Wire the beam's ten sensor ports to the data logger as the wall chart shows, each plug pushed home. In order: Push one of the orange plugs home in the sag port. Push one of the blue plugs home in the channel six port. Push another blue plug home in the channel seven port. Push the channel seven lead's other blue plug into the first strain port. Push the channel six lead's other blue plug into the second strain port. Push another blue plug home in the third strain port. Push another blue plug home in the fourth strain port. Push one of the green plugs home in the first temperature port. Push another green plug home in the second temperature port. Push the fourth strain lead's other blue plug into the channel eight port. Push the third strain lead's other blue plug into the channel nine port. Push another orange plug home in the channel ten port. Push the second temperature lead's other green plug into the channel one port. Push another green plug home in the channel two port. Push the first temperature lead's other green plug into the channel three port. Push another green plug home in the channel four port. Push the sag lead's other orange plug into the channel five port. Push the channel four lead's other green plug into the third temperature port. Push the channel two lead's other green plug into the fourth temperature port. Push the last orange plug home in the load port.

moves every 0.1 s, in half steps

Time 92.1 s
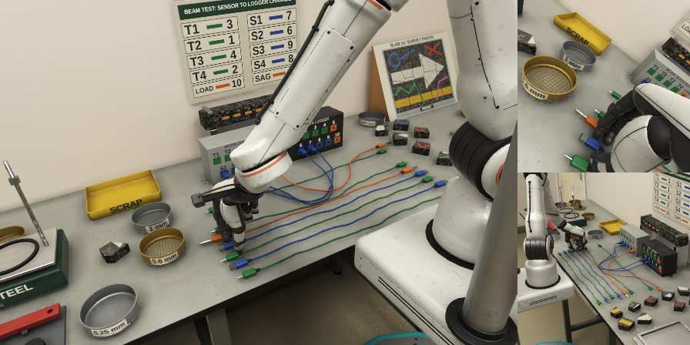C529 R474629404497600499456500590019t521546677i533587678m509586678r486557594l470555585e563487376

R488502492
R495504497
R498504500
hold
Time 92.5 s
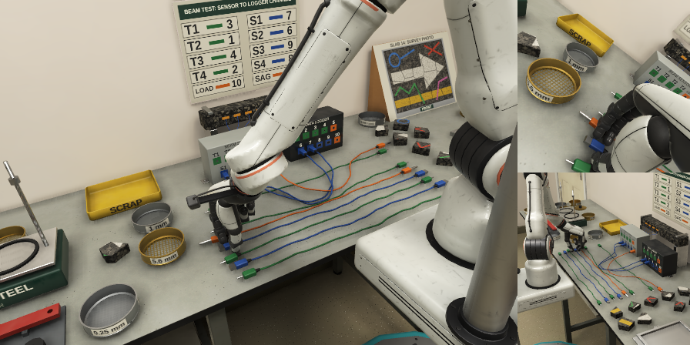C529 R472629403497600499456500590019t519546677i533587678m509586678r486557594l470555585e562488376

R500504502500502500500t503500500
R502504502
Rt504500500m500501500
hold
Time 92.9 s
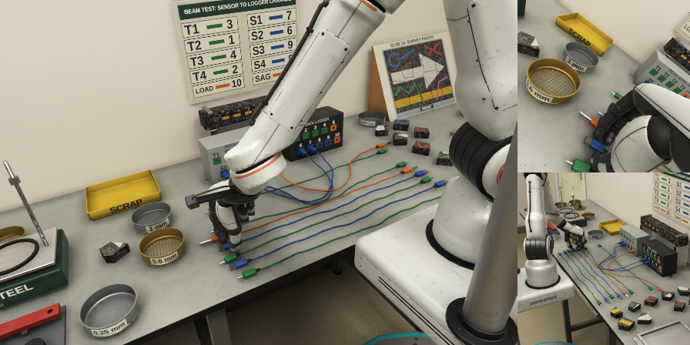C529 R472630403497600498457500590019t520547676i533587678m509586678r486557594l470555585e562488376

Rt504500500
hold
Rt501504500i500495500m500496500
Rt499504500
